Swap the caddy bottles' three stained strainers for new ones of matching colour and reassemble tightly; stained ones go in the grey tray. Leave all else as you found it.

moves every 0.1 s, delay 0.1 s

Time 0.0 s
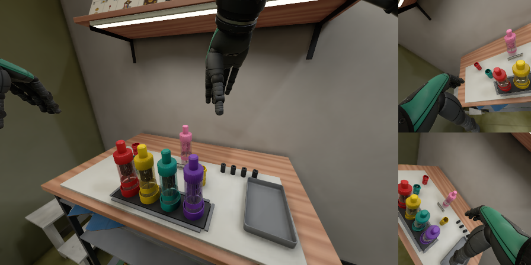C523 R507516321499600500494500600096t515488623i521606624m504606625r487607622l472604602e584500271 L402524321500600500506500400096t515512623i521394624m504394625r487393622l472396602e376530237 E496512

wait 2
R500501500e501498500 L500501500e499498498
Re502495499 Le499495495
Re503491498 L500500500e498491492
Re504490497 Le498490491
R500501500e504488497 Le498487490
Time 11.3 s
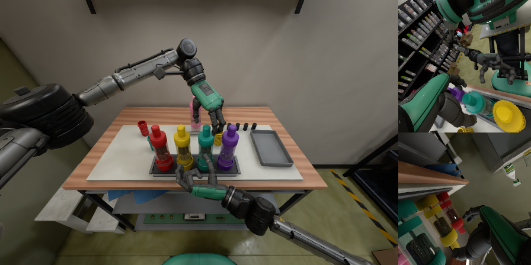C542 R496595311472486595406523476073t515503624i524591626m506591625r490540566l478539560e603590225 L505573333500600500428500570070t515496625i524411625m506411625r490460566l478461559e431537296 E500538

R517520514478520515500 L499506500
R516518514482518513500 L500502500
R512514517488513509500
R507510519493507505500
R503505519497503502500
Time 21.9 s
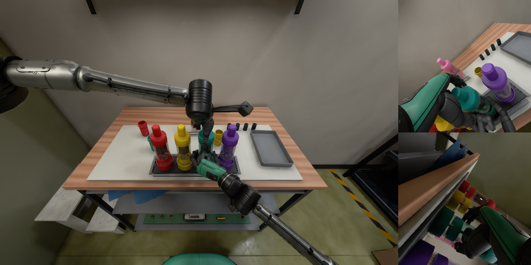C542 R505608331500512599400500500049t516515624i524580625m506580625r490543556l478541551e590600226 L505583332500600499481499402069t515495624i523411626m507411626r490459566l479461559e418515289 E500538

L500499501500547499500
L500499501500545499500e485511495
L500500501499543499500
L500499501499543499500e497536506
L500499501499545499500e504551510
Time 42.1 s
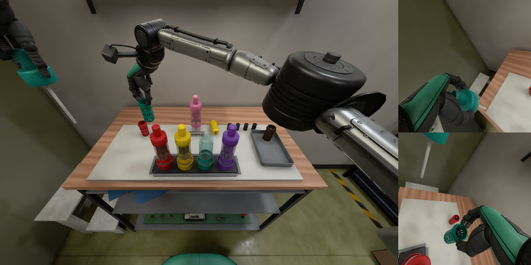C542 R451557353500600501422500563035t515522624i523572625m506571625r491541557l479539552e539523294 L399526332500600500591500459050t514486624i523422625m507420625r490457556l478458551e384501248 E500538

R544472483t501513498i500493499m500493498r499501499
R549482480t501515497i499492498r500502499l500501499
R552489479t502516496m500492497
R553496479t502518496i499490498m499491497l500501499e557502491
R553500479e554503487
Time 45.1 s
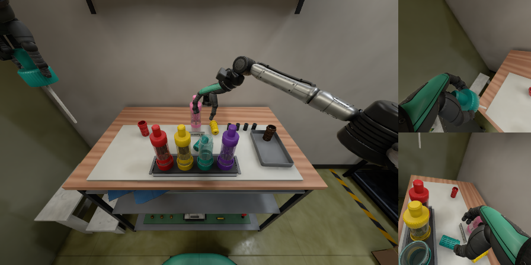C542 R503581360484597480422501562059t515510624i524584626m507584625r490540566l479539560e584541290 L399526332500600500591500459050t515486624i523422625m507420625r490457556l478458551e384501248 E500538

R501552506496500504500
R501547502497500503500
R501539500498500502500
R500528500499500501500
R500520500
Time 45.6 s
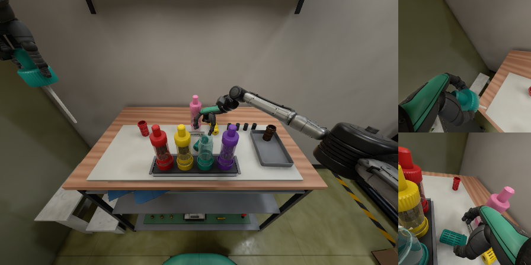C542 R503604362479594473422500562060t515509624i524584626m507584625r490540566l479539560e578554291 L399526332500600500591500459050t515486624i523422625m507420625r490457556l478458551e384501248 E500538

R500511500
hold
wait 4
R500499500
hold
hold
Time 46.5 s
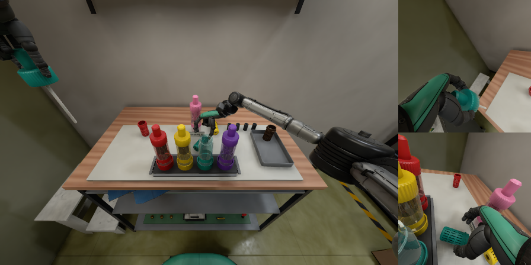C542 R503608362479594473422500562060t515509624i524584626m507584625r490540566l479539560e576556290 L399526332500600500591500459050t515486624i523422625m507420625r490457556l478458551e384501248 E500538

R499508499500496501500
R499516499499492501500
R499522499499493500500e485505503
R499521500
R500519500
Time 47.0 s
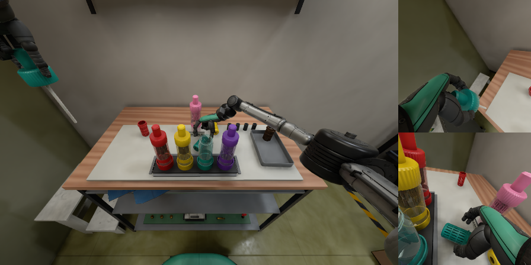C542 R503615362481594471417500556060t515509624i524584626m507584625r490540566l479539560e572558291 L399526332500600500591500459050t515486624i523422625m507420625r490457556l478458551e384501248 E500538

R500515500
R501509500
hold
hold
Rt500504500i500498500m500497500
Rt500507500i500495500m500495500
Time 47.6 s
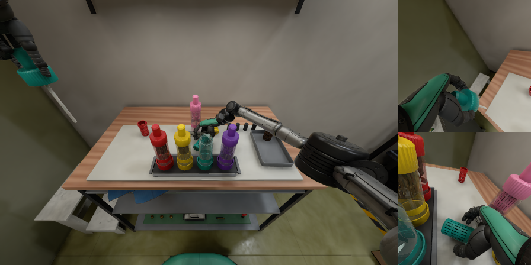C542 R503620362481594471417500556060t515509624i524584626m507584625r490540566l479539560e570560291 L399526332500600500591500459050t515486624i523422625m507420625r490457556l478458551e384501248 E500538

Rm500495500
Rt500505500i500495500m500495500
Rt500504500i500495500m500495500
Ri500495500m500495500
Rt500504500i500495500m500495500
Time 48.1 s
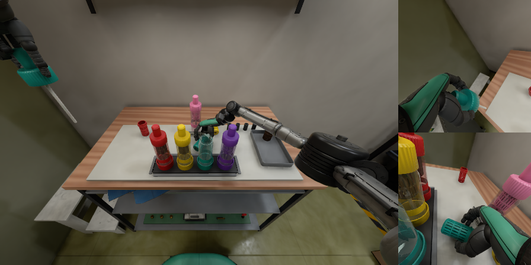C542 R503620362481594471417500556044t515517624i524577626m506576625r490540566l479539560e570560291 L399526332500600500591500459050t515486624i523422625m507420625r490457556l478458551e384501248 E500538

Rt500504500i500494500m500495500
Rt500504500i500494500m500495500
Rt500499500i500494500m500500499 Lt503456485i499521496
Rt500503499i499498499m500498499
Rt500511498i499496499m500495499r500500498l500501498
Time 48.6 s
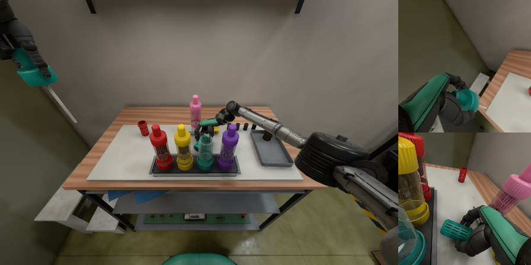C542 R503620362481594471417500556038t515518625i524570626m507572625r490540566l479539560e570560291 L399526332500600500591500459050t515486624i524422625m507420625r490457556l478458551e384501248 E500538

Rt501519496i499494498m500492498r500500497l501500497
Rt501519496i499492498m499492497l501500497
Rm499491497r500500497l501500497
Rr500500497
Rl500500498
Rr500500497l500500498
